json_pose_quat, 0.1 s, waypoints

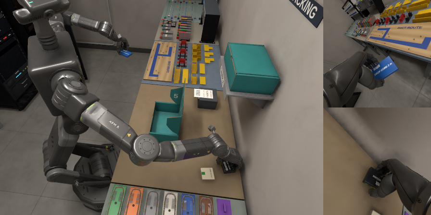R 584 -542 867, 0 0 -100, 95 -31 0, 66, tips 15 6 124, 21 87 126, 4 87 126, -13 88 122, -27 82 109. L 374 413 1003, 0 0 -100, -89 -47 0, 49, tips 14 -15 124, 21 -79 126, 3 -79 125, -12 -78 122, -27 -76 109. Base. Camera 82 -820 1733, 31 62 -72, 91 -42 2
{"right": {"position": [0.584, -0.542, 0.867], "rotation": [0.002, -0.808, -0.589, 0.000], "gripper": 0.066, "thumb": [0.015, 0.006, 0.124], "index": [0.021, 0.087, 0.126], "middle": [0.004, 0.087, 0.126], "ring": [-0.013, 0.088, 0.122], "little": [-0.027, 0.082, 0.109]}, "left": {"position": [0.374, 0.413, 1.003], "rotation": [0.000, -0.856, 0.517, 0.000], "gripper": 0.049, "thumb": [0.014, -0.015, 0.124], "index": [0.021, -0.079, 0.126], "middle": [0.003, -0.079, 0.125], "ring": [-0.012, -0.078, 0.122], "little": [-0.027, -0.076, 0.109]}, "base": [0.000, 0.000, 0.000]}

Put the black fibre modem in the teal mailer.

{"right": {"rotation": [0.002, -0.811, -0.585, -0.001], "gripper": 0.055, "thumb": [0.015, 0.012, 0.124], "index": [0.021, 0.081, 0.125], "middle": [0.004, 0.080, 0.126], "ring": [-0.013, 0.082, 0.122], "little": [-0.027, 0.074, 0.109]}, "left": {"position": [0.373, 0.413, 1.003], "rotation": [0.001, -0.855, 0.518, 0.000], "gripper": 0.035, "thumb": [0.015, -0.033, 0.121], "index": [0.021, -0.069, 0.124], "middle": [0.003, -0.074, 0.124], "ring": [-0.012, -0.075, 0.122]}}
